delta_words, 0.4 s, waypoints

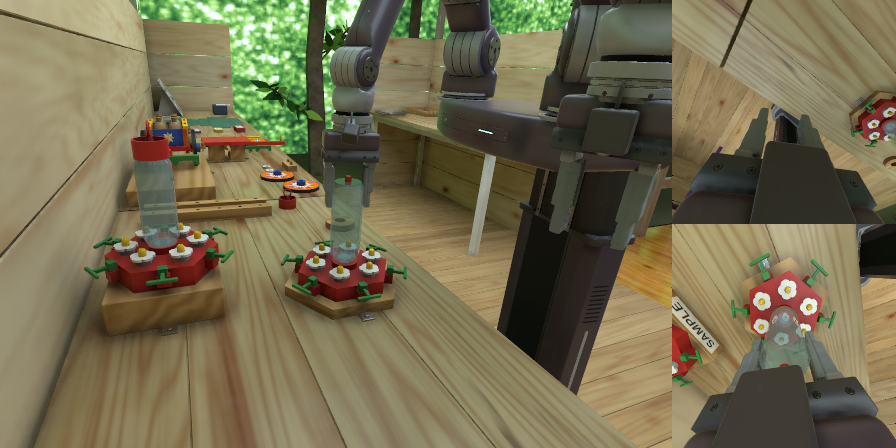R 29 224 698, 0 100 0, 99 0 14, 58. L 259 138 370, 0 100 -1, -72 0 69, 44. Base. Camera 405, 1 37 93, 100 -4 0

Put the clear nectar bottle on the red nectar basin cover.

R right 1 away 1 cw 30 close 10 L right 0 B500500500
